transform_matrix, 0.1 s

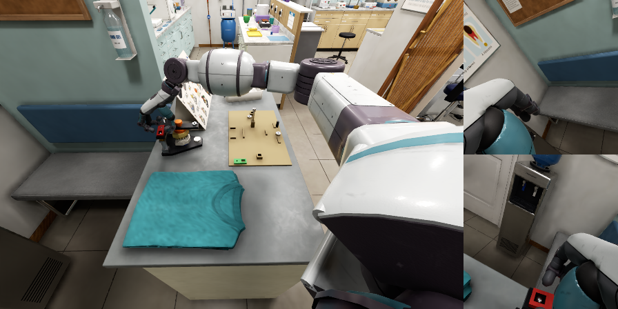R 771 -276 123, -11 10 -99, 69 72 0, 20, tips 24 30 133, 25 87 135, 8 54 92. L 722 175 466, 0 0 -100, -100 0 0, 119, tips 22 14 152, 30 -130 154, 6 -130 154. Base. Head -47 45. Camera 169 -59 571, 48 -51 -71, -73 -68 0
right matrix: -0.714 0.692 -0.110 0.771 0.684 0.722 0.102 -0.276 0.150 -0.003 -0.989 0.123; gripper: 0.020; thumb: 0.024 0.030 0.133; index: 0.025 0.087 0.135; middle: 0.008 0.054 0.092
left matrix: -0.001 -1.000 0.005 0.722 -1.000 0.001 -0.001 0.175 0.001 -0.005 -1.000 0.466; gripper: 0.119; thumb: 0.022 0.014 0.152; index: 0.030 -0.130 0.154; middle: 0.006 -0.130 0.154
base: 0.000 0.000 0.000
head: -0.818 0.794

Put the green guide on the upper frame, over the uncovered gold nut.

right matrix: -0.652 0.752 -0.095 0.751 0.745 0.659 0.104 -0.289 0.141 -0.003 -0.990 0.138; index: 0.025 0.086 0.135
left matrix: -0.001 -1.000 0.005 0.721 -1.000 0.001 0.000 0.175 0.000 -0.005 -1.000 0.466
